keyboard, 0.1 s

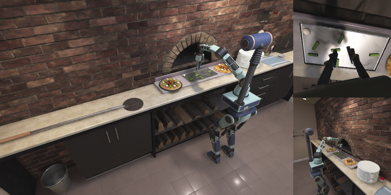R 589 941 1818, 1 100 2, 68 -2 74, 38. Base. Camera 1030, -3 60 80, 100 5 0

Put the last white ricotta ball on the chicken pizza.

> a23 s4 q4
